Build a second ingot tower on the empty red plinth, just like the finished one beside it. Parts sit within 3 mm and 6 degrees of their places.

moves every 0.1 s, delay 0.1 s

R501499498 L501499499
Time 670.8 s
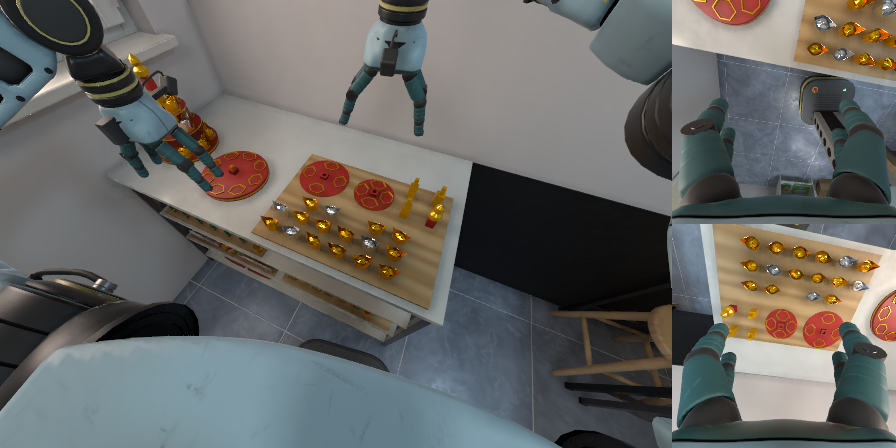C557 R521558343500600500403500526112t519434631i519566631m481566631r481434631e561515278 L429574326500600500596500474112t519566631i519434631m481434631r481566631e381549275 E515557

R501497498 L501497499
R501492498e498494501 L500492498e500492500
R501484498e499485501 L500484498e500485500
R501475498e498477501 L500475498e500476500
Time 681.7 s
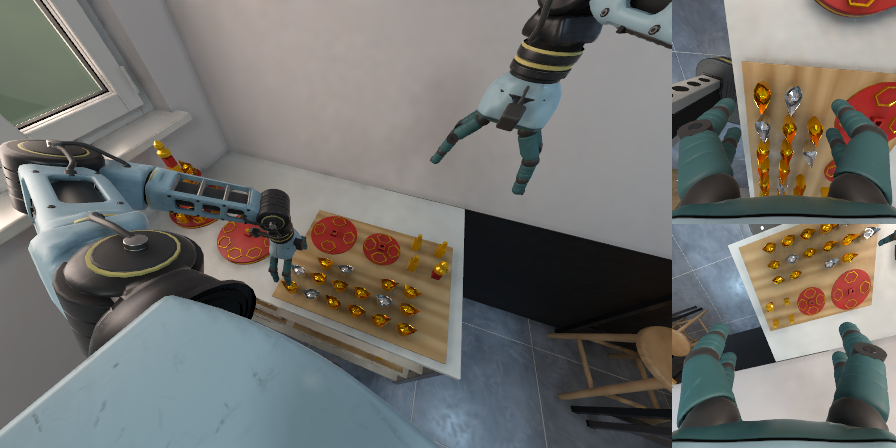C553 R561560325500600500419500559112t519434631i519566631m481566631r481434631e576516251 L468644325500600500529500596096t519556631i519443632m481443632r481557631e402554310 E536552

R524510452 L496516478t500489500i500511500m500511500r500489500
R527512445 L495518478t500489500i500511500m500511500r500489500
R528513441 L496517483t500489500i500511500m500511500r500489500
R528513441 L498515488t500489500i500511500m500511500r500489500
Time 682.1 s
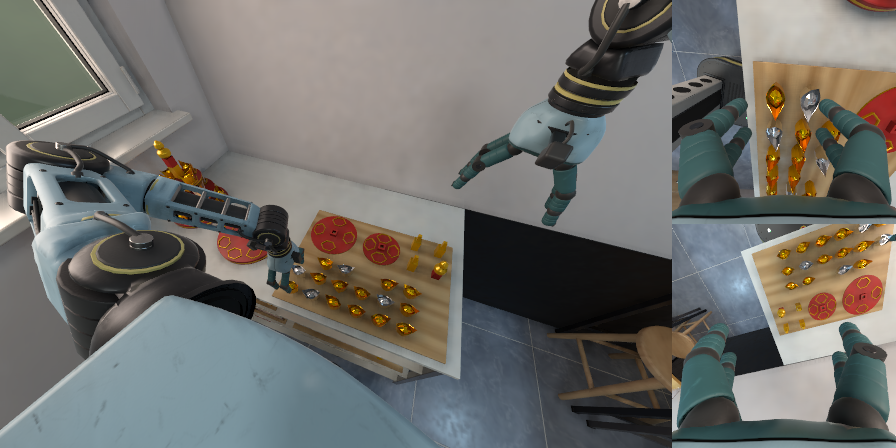C553 R569564309500600501419500559112t519434631i519566631m481566631r481434631e592511235 L466651318500600500529500596068t519541631i519457632m481457632r481543631e402556311 E536552

R527513444 L499512493t500489500i500511500m500511500r500489500
R524511450 L500510496t500495500i500510500m500510500r500490500
R519509460 L499507497t500496500i500505500m500505500r500495500
R514506471 L499505498t500497499i500502499m500502499r500498499
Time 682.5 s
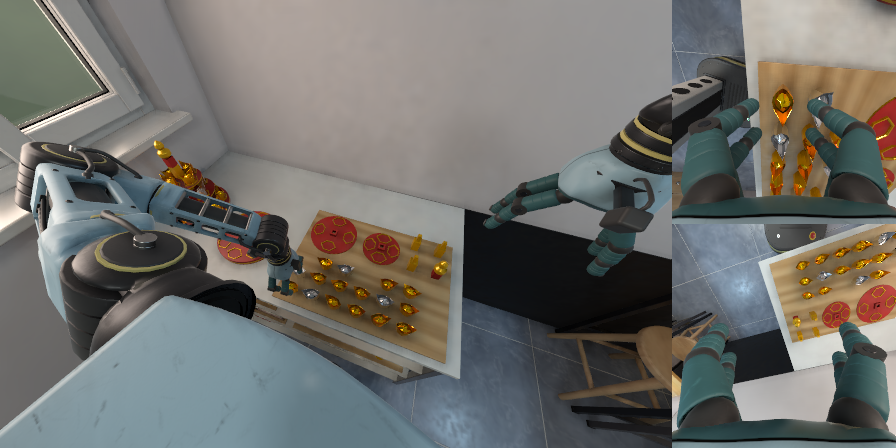C552 R577568294500600501419499559112t519434631i519566631m481566631r481434631e600511222 L466654317500600500529500596048t519532631i519467632m481467632r481533632e402557312 E536552

R508504482 Lt500493498i500507498m500507498r500493498
Lt500499500i500502500m500502500r500498500
hold
Lt500503501
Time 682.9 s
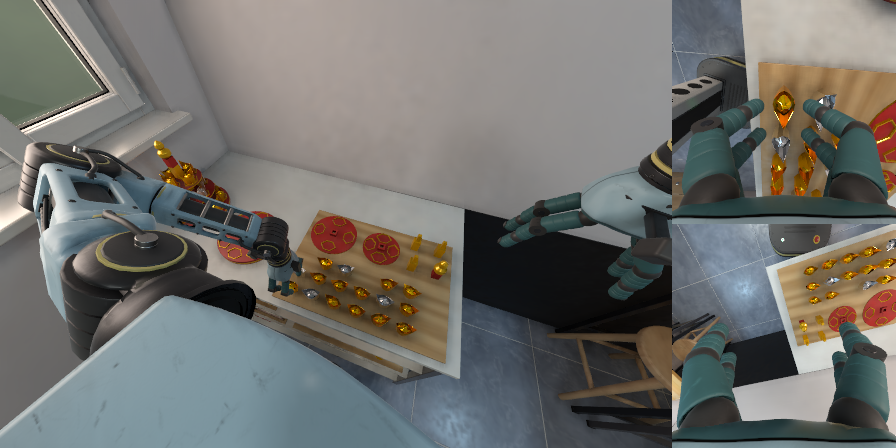C552 R579569288500600500419500559112t519434631i519566631m481566631r481434631e604512216 L466655317500600500529500596040t519528631i519471631m481471631r481529631e403557312 E536552

Li500499500r500501500
hold
hold
R501499498
R501499497
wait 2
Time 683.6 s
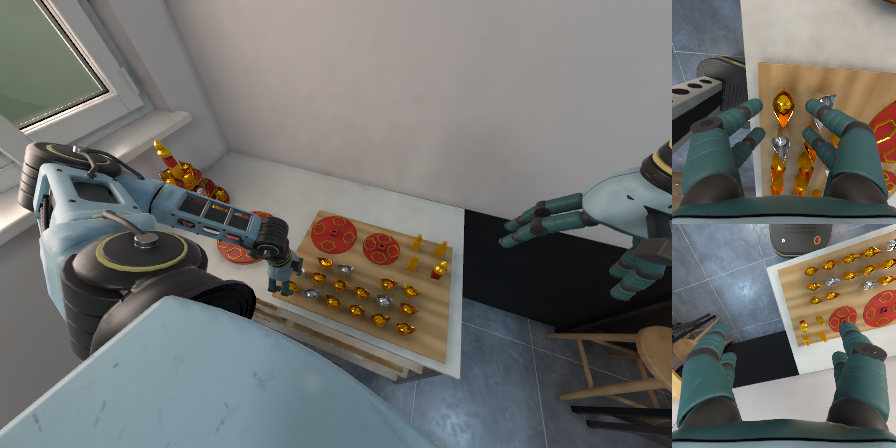C552 R580569288500600500419500559112t519434631i519566631m481566631r481434631e604512216 L466655317500600500529500596043t519530631i519470631m481470631r481530631e403557312 E536552

hold
hold
L500510499t500488500i500512500m500512500r500488500
L499520499
L499527498500499500500t500488500i500512500m500513500r500488500
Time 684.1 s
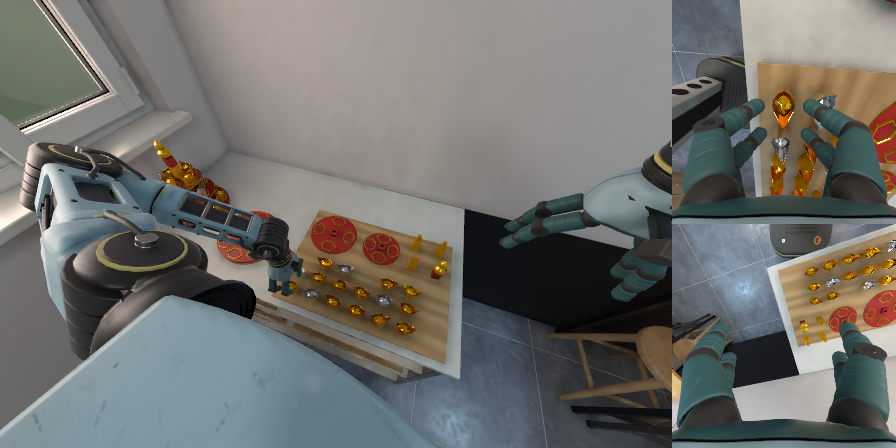C552 R580569288500600500419500559112t519434631i519566631m481566631r481434631e604512215 L466657317500600500529500596032t519524631i519475631m481475632r481525631e403557312 E536552

L499526498t500497499i500504499m500505499r500496499
L499519498t500497499i500503499m500504499r500497499
L499512499i500502499m500503499r500498499
Lt500498500i500503500r500497500
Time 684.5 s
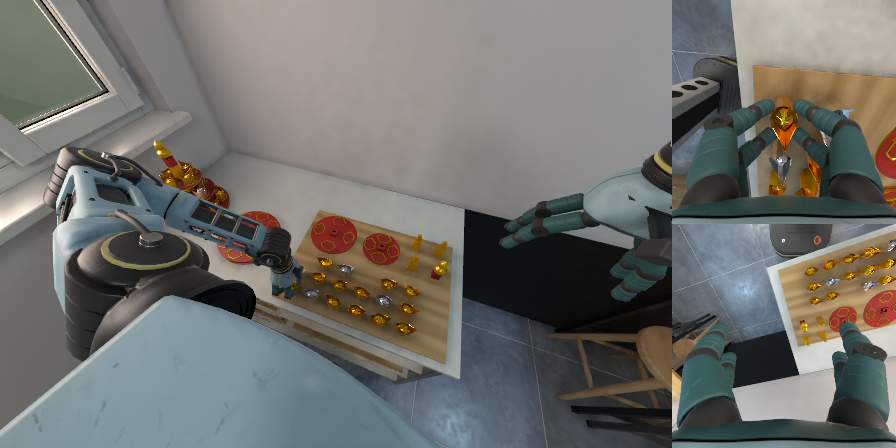C553 R580569288500600500419500559112t519434631i519566631m481566631r481434631e604512215 L466665317500600500528500596017t519517631i519483630m481484631r481517630e406561315 E536552

L500502499i500502500r500498500
Lt500499500
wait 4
L500498499
L500490499
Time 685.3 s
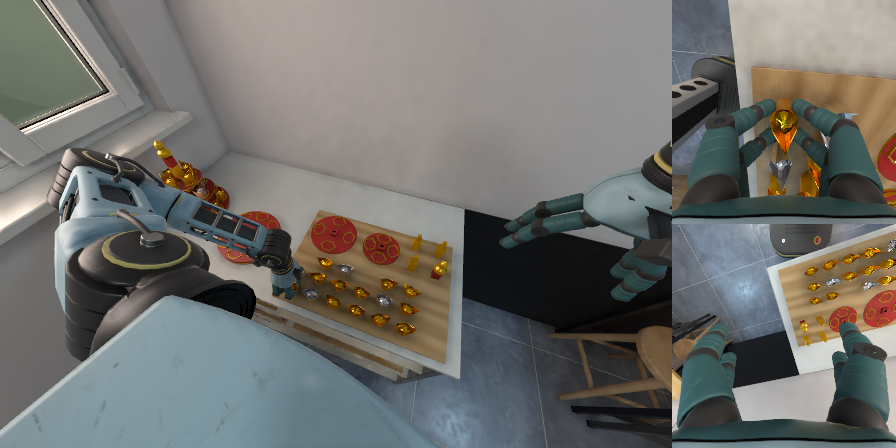C552 R580569288500600500419500559112t519434631i519566631m481566631r481434631e604512215 L466666317500600500528500596015t519515631i519484631m481485631r481516631e406562315 E536552

L500481499500499500500
L498470501500497500500
L494465504500494500500
L484466512500488501500
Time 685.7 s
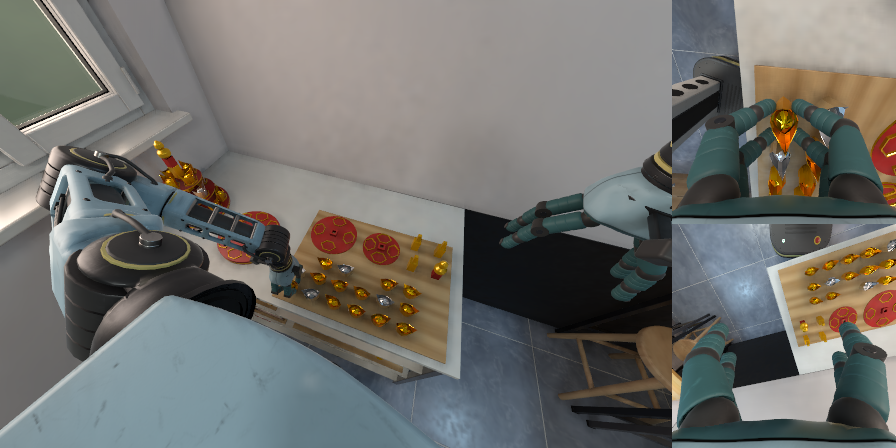C553 R580569288500600500419500559112t519434631i519566631m481566631r481434631e604512215 L466661317500600500527500596015t519515631i519484631m481485631r481516631e404559314 E536552

L475471521500482501500
L467478529500477500500
L462485533500475500500
L460491535500475500500e487487479
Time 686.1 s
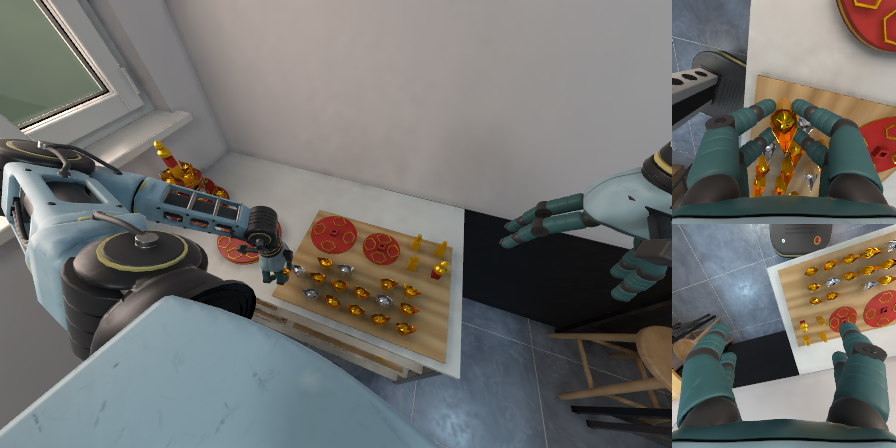C552 R580569288500600500419500559112t519434631i519566631m481566631r481434631e604512215 L459651323500600500511500599015t519515631i519484631m481485631r481516631e398552307 E536552

L460496535500475500500
L460498535500475500500
L459499535500475500500
L459498536501475501500
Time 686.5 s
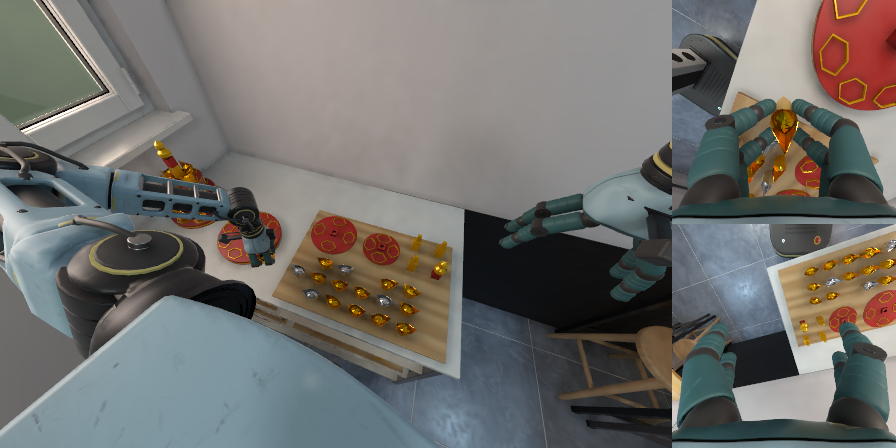C552 R580569288500600500419500559112t519434631i519566631m481566631r481434631e604512215 L446649334500600499482501598015t519515631i519484631m481485631r481516631e395548301 E536552

L459498536501475501500
L459497535501475501500
L460497535501475500500
L460496535501475500500
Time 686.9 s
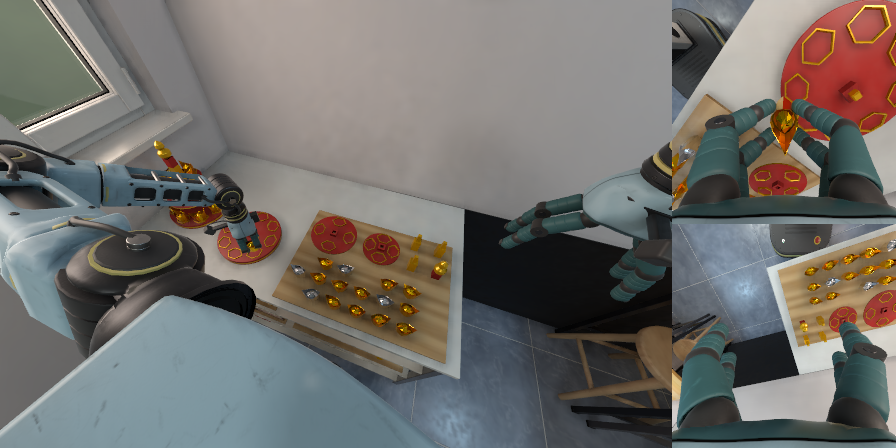C552 R580569288500600500419500559112t519434631i519566631m481566631r481434631e604512215 L433649346500600499455501589015t519515631i519484631m481485631r481516631e394547299 E536552

L460496535501475501500
L459497535501475501500
L460500535500475501500
L460505535501475500500
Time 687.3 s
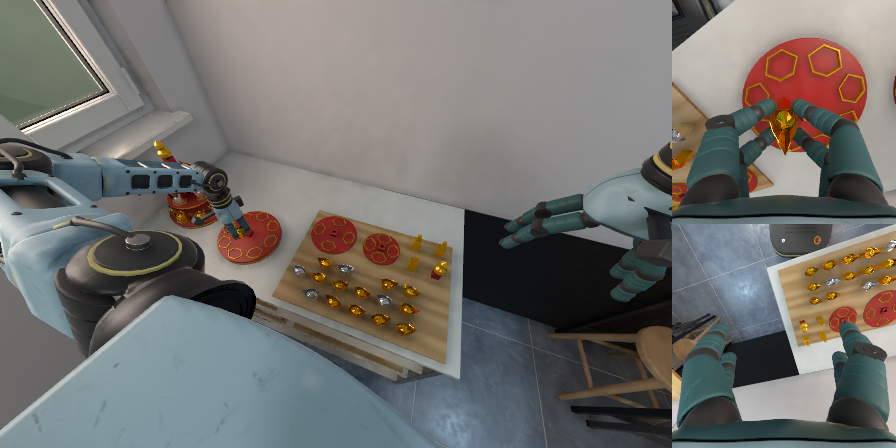C552 R580569288500600500419500559112t519434631i519566631m481566631r481434631e604512215 L420648358500600499432500573015t519515631i519484631m481485631r481516631e395548301 E536552

L461510534501475500500
L463515532501476501500
L467520529501477501500
L475522521501482501500
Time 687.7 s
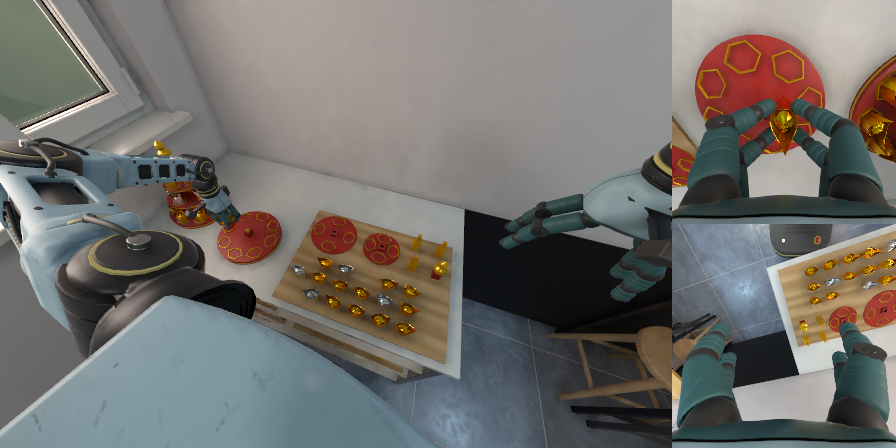C553 R580569288500600500419500559112t519434631i519566631m481566631r481434631e605512215 L406652371501600499413501549015t519515631i519484631m481485631r481516631e401554309 E536552

L484522513501487501500
L492517505
L497512501
L499506499
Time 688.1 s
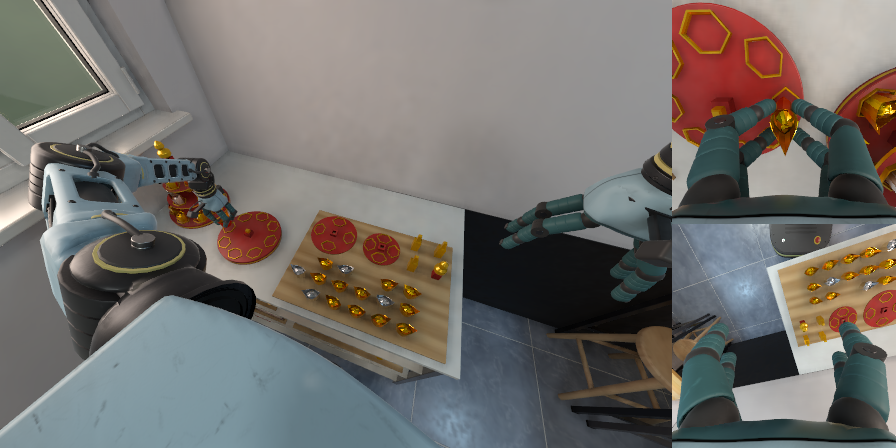C553 R580569288500600500419500559112t519434631i519566631m481566631r481434631e605512215 L401658375501600499407501536015t519515631i519484631m481485631r481516631e404558313 E536552

hold
hold
hold
hold
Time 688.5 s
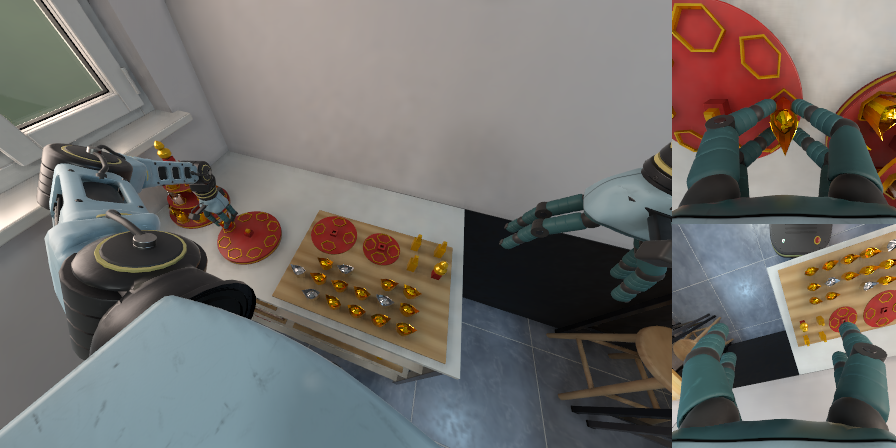C553 R580569288500600500419500559112t519434631i519566631m481566631r481434631e605512215 L400660376500600500406500535015t519515631i519484631m481485631r481516631e405559314 E536552

L501503499500502501500
L501507499500504500500
L501508499500505500500
L500507499500504500500
L500505499
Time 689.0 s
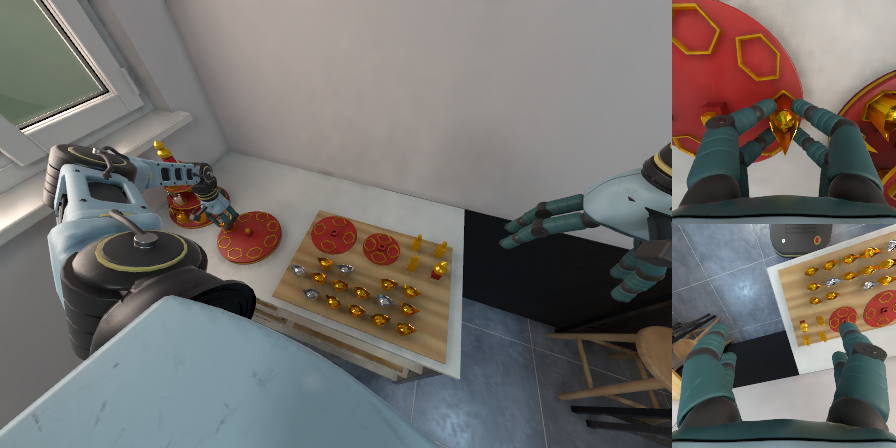C553 R580569288500600500419500559112t519434631i519566631m481566631r481434631e605512215 L400662376500600500408500538015t519515631i519484631m481485631r481516631e406560315 E536552

L500503499
hold
hold
hold
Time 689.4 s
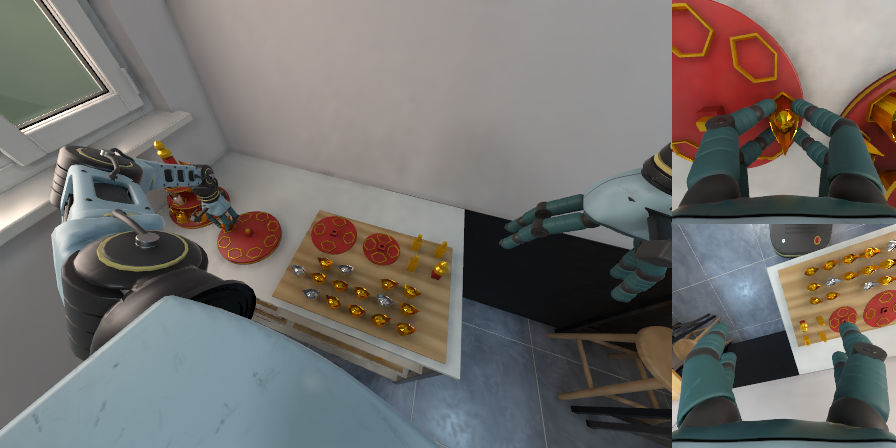C553 R580569288500600500419500559112t519434631i519566631m481566631r481434631e605512215 L400663376500600500408500540015t519515631i519484631m481485631r481516631e407561316 E536552

R501500497
R502500495501500500500 Li500499500m500499500r500499500
R503501492 Lt500502500i500498500m500498500r500502500
R505502489 Lt500505500i500495500m500495500r500505500
R507503485 L500495498t500512500i500490500m500489500r500511500
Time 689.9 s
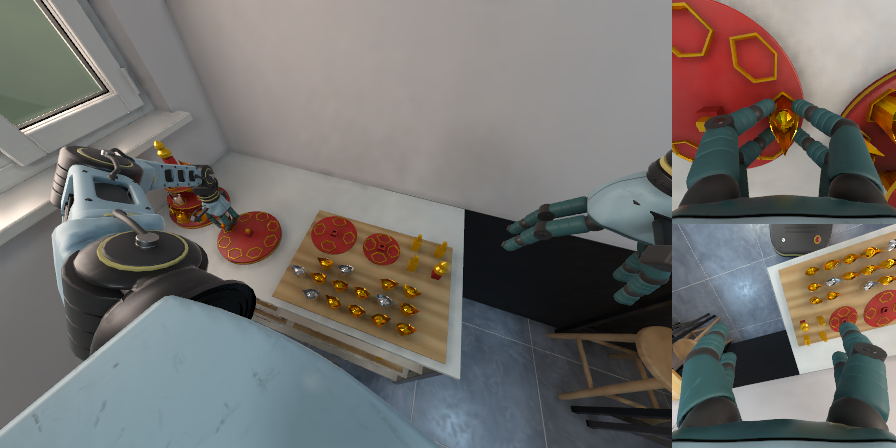C553 R580570287500600501419500559112t519434631i519566631m481566631r481434631e605513214 L400663376500600500408500540017t519516631i519483631m481484631r481517631e407561316 E536552

R509504482 L500490498t500512500i500488500m500488500r500512500
R510505478 L501477498501501500500t500509500m500490500
R511505475 L503465497501502500500
R513505473 L511459493500507500500
